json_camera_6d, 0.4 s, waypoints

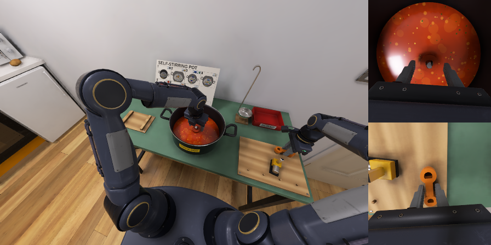R 527 147 635, 0 64 77, 32 -73 61, 23. L 68 21 680, 10 52 85, 84 42 -35, 62. Base. Camera 611, 0 -64 -77
{"right": {"position": [0.527, 0.147, 0.635], "rotation": [-0.947, -0.247, 0.205, 0.321, -0.728, 0.606], "gripper": 0.023}, "left": {"position": [0.068, 0.021, 0.680], "rotation": [0.538, -0.743, 0.397, 0.837, 0.417, -0.355], "gripper": 0.062}, "base": [0.000, 0.000, 0.000]}

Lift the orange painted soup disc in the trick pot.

{"right": {"position": [0.527, 0.147, 0.635], "rotation": [-0.947, -0.247, 0.206, 0.321, -0.728, 0.605], "gripper": 0.036}, "left": {"position": [0.067, 0.035, 0.696], "rotation": [0.537, -0.745, 0.396, 0.838, 0.416, -0.355], "gripper": 0.062}, "base": [0.000, 0.000, 0.000]}
